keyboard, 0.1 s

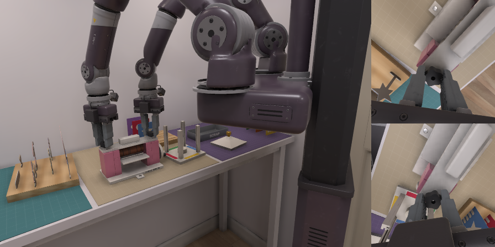R -133 262 833, 0 100 0, -97 0 25, 27. L -269 261 736, -1 100 0, 91 1 -42, 28. Base. Camera 388, -1 27 96, 100 3 0

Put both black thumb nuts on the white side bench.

R> d1 r1 s1 q13 x27 L> q13 x28
